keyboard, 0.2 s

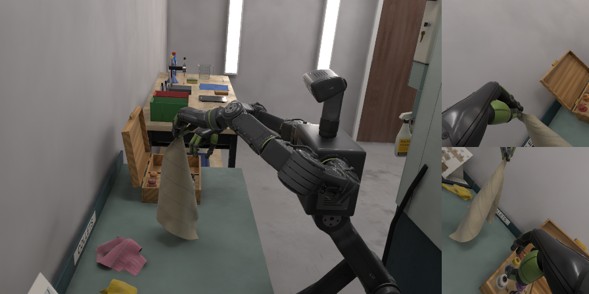R -38 571 1438, -20 97 -15, -87 -24 -43, 34, tips 15 22 124, 23 71 125, 6 72 125, -10 40 66, -21 39 60. L -107 411 1203, -52 81 26, 73 58 -37, 0, tips 14 -43 125, 24 -50 126, 7 -49 127, -10 -43 56, -22 -42 51. Base. Camera 792, 2 35 94, 100 -7 0

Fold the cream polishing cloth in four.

R> a19 f10 s20 k4 e2 l3 x7 thumb 0 2 0 index 0 -2 0 middle 1 -2 0
